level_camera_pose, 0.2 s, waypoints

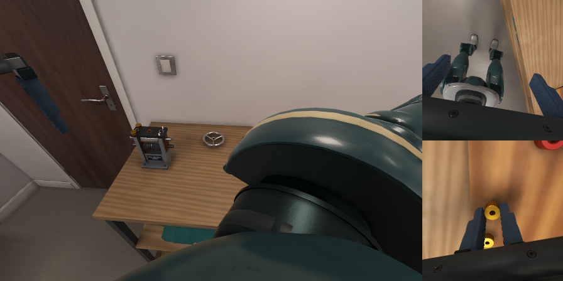R 380 533 357, 1 100 1, -34 -1 94, 21. L -242 127 130, 0 100 0, 58 0 81, 110. Base. Head -54 41. Camera 571, 0 66 75, 100 0 0
R595633339501600501466499594021 L439532282500600500558500581110 B500500500 E500500

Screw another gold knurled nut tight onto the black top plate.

R586628342501600501459500591008
